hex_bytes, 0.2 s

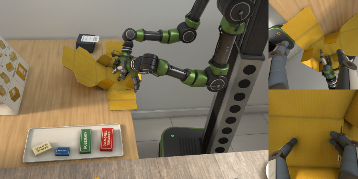R -47 1074 1442, -35 94 -5, -25 -4 97, 90, tips 0 -54 146, 12 53 146, -12 53 147. L 2 954 1215, -22 93 30, -81 -34 47, 126, tips 0 75 145, 12 -74 147, -12 -74 147. Base. Camera 1096, 3 64 77, 100 -5 0

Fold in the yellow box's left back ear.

8047FF8048008008004B18008008008008008008008008009438A48EF7E443B642000800800800800800800800800800800800800
